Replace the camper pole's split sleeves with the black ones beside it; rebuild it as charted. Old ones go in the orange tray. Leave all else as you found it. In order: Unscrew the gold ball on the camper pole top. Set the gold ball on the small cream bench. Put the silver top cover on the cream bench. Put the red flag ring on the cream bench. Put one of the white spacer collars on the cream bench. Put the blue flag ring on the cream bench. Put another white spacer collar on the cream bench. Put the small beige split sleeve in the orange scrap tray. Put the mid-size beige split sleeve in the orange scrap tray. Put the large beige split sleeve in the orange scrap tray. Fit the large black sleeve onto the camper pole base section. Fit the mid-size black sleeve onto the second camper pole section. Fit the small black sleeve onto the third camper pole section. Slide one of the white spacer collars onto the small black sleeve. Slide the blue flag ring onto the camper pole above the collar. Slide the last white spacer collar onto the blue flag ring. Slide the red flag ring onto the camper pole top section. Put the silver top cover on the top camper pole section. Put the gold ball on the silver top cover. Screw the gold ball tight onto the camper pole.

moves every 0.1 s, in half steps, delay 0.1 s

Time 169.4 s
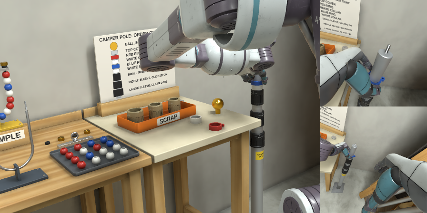C517 R654552620500600501483499598119t521486652i530630654m506630655e749478523 L597607673547571553575500434032t522478653i522407654m509444578e491554574

L471486469i499494500m500502509
L459482458m500500509e449488482
L451480451t500499500i500501500e444486478
L446486450500498500500m500500504e442492472
L437498451498494501500m500500502e440498466
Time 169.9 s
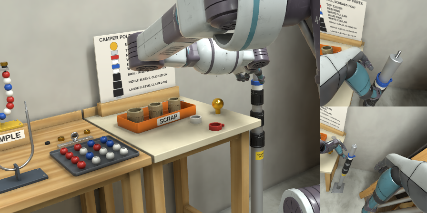C517 R654552620500600501483499598119t521486652i530630654m506630655e749479523 L589603665547570553575500434043t521485653i521399654m509446591e481552569

L421510450498490501500e434504458
L405520447500486500500e427506448
L394526442500484500500e424506440
L391526442500484500500e425504435
L391526442498484501500e426506429
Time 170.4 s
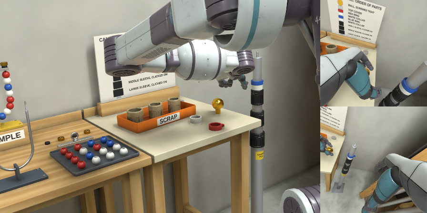C517 R654552620499600501483499598119t521486652i530630654m506630655e749479523 L566606650541570558581500442041t521484653i521399654m509446593e463553557

L392526443498484501500e431528414
L392528443500484500500
L391528442500484500500
L399522446500484500500e443492425
L411522452500486500500e451486437
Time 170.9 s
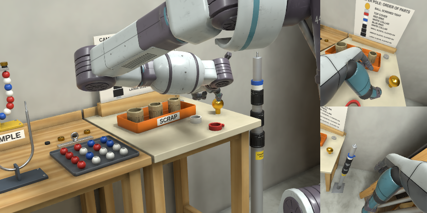C517 R654552620499600501483499598119t521486652i530630654m506630655e749479523 L536613634532571563589500454041t521484653i521399654m509446593e444557534

L432518465500490500500
L453516474498492501500e479506459
L478504489e491508477
hold
hold
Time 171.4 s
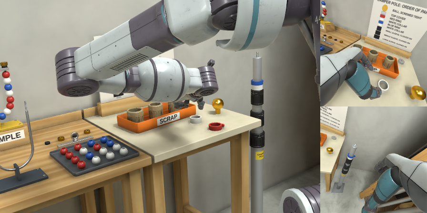C517 R654552620500600501483499598119t521486652i530630654m506630655e749479523 L520617625527571565592500462041t521484653i521399654m509446593e436556521

hold
hold
L504518512
L508536526
L514546534e527544511
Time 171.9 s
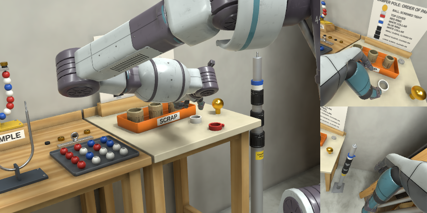C517 R654552620500600501483499598119t521486652i530630654m506630655e749478523 L520618626527571565593500462041t521484653i521399654m509446593e437557522

L516548537e532550507
L515548536e531538513
L512538535t500499500i500502500e526524521
L512536528t500495500i500505500e524522517
L510528525t500492500i500508500e523528508
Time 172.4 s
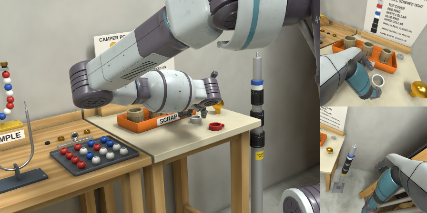C517 R654552620500600501483499598119t521486652i530630654m506630655e749478523 L524630636527571565592500462041t521484653i521400654m509446593e445567526

L507514517t500489500i501510500e516520501
Lt500490500i501511500
Lt500499500i500502500
Lt501495499i501506499m500500498
Lt501489498i501512498m500501496
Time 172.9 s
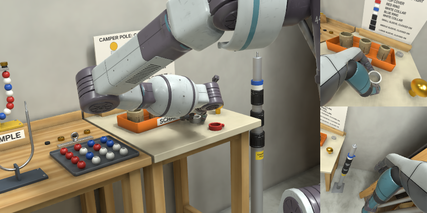C517 R654552620500600501483499598119t521486652i530630654m506630655e749478523 L525634640527571565593500462026t521475653i522410655m509446593e448571527

Lt501486497i502514497
Lt501484497i502516497m500500496
Lt501483497i502516497m500500496
Lt501484497m500500496
Lm500500496
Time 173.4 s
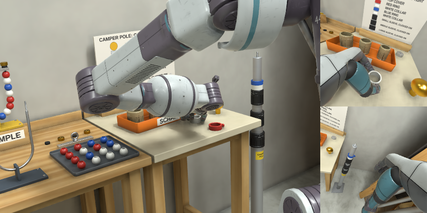C517 R654552620500600501483499598119t521486652i530630654m506630655e749478523 L525634640527571565593500462024t522473653i522412654m509446587e448571527

L500496500
L500476500m500500496
L504452502
L515430507500502500500e493474515
L529420514500506500500m500499498e498470526
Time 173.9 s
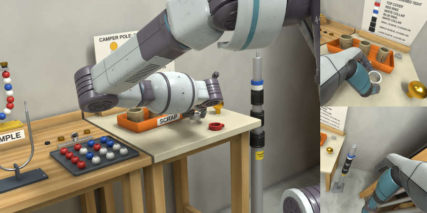C517 R654552620500600501483499598119t521486652i530630654m506630655e749478523 L526629640527571565592500462024t522473653i522411655m509446581e447570527

L552414525500510500500e511472541
L572416533500512500500e526478555
L582412541500514500500e535478564
L583412542500514500500e537476564
L585412541500514500500e542472564
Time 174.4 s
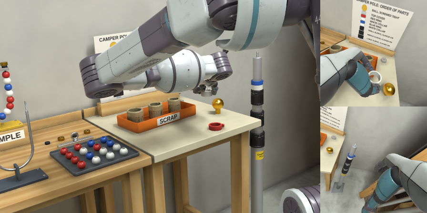C517 R654552620500600501483499598119t521486652i530630654m506630655e749478523 L541606647533571563589500454024t522473653i522411655m509445579e451563539

L583412539500516500500e545470564
L583414539500516500500e546466563
L583416539499514498500e549466561
L583410542500514497500e552460561
L583416539500514500500e554460557
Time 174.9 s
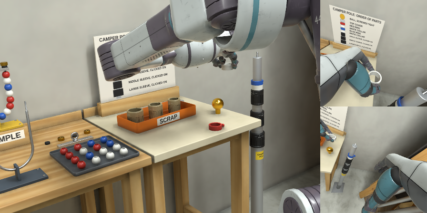C517 R654552620500600501483499598119t521486652i530630654m506630655e749478523 L564582658541571558582500442024t522473653i522412655m509445579e464554557

L583426539500514500500e560466555
L585438541502512499500e565470552
L583472539e572484547
L580492537e575494541
L560518527
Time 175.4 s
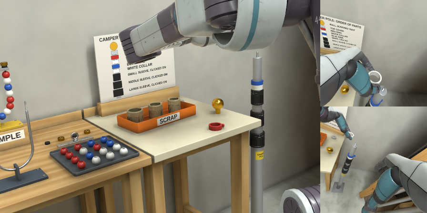C517 R654552620500600501483499598119t521486652i530630654m506630655e749478523 L588565669547571553575500434024t522473653i522412655m509445579e481546572

L535538515
L513546505
L502542499e503518493
L499524498e499508496
L498508501500500500500
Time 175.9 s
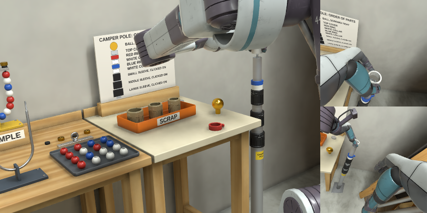C517 R654552620500600501483499598119t521486652i530630654m506630655e749479523 L597574673547571553575500434024t522473653i522412655m509445579e490550575

hold
hold
L502506499
L503510498
L502514499
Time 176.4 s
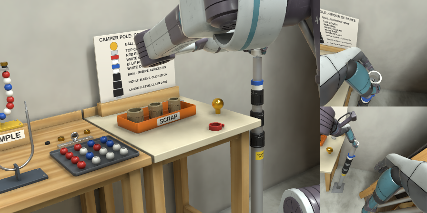C517 R654552620500600501483499598119t521486652i530630654m506630655e749478523 L597575673547571553575500434024t522473653i522412655m509445579e490550575

L500514500
L500514500
L500512500
hold
hold
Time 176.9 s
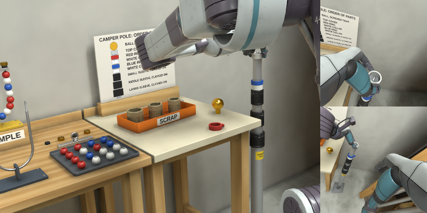C517 R654552620500600501483499598119t521486652i530630654m506630655e749479523 L597579673547571553575500434024t522473653i522412655m509445579e490553574

hold
L500518500
L500538500e501514494
L500558500e501522492
L498564501e502528489
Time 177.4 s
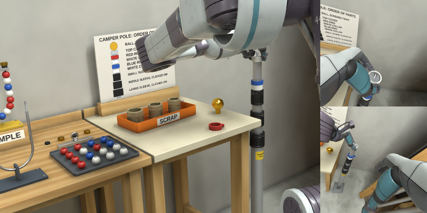C517 R654552620500600501483499598119t521486652i530630654m506630655e749478523 L597583673547571553575500434024t522473653i522412655m509445579e490555573

L497570500e504532488
L498562501e504528488
L500548500e505522489
L500534500e503514493
L500524497
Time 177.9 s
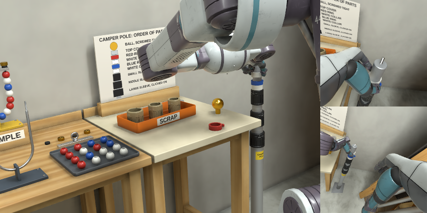C517 R654552620500600501483499598119t521486652i530630654m506630655e749478523 L597599674547571553575500434024t522473653i522412655m509445579e491562570

L499520498
L500510500
hold
hold
hold
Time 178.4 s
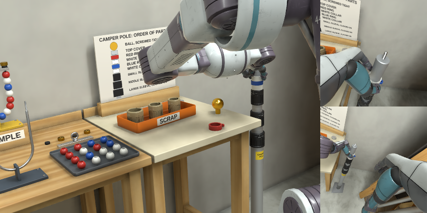C517 R654552620500600501483499598119t521486652i530630654m506630655e749478523 L597603673547570553575500434024t522473653i522412655m509445579e492564569

L500502503t500492499i501508499
L500500503t499500500i500501500
Lt500501500i500499500
hold
Lt500501500i500499500
Li500499500
Lt500505500i499495500m500500501
L498498497t499509500i499491500m500501507
L486492483m500500507
L470484467t500504500i500495500m500500508
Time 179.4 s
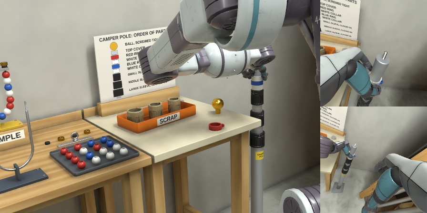C517 R654552620500600501483499598119t521486652i530630654m506630655e749479523 L597603673547571553575500434034t522480653i521405655m509446581e492564569

L458480456t500501500m500500507e446490479
L452482448m500500506e438488475
L447490444500504500500t500502500i500498500e433492466
L439502440498506501500e425498455
L426514432498510501500e409498439
